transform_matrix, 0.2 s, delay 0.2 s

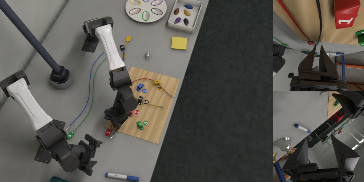R 302 -344 132, 71 32 -63, 7 86 51, 75. L 329 -176 28, -15 -63 -76, 96 -27 3, 16. Camera 578 -748 1340, -14 50 -86, 97 25 -1
right matrix: -0.704 0.073 0.707 0.302 0.409 0.855 0.318 -0.344 -0.581 0.513 -0.632 0.132; gripper: 0.075
left matrix: 0.227 0.962 -0.153 0.329 0.726 -0.271 -0.632 -0.176 -0.649 0.032 -0.760 0.028; gripper: 0.016

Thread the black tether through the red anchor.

right matrix: -0.704 0.074 0.707 0.302 0.409 0.855 0.318 -0.344 -0.581 0.513 -0.632 0.132
left matrix: 0.227 0.958 -0.173 0.328 0.729 -0.285 -0.622 -0.176 -0.645 0.015 -0.764 0.017
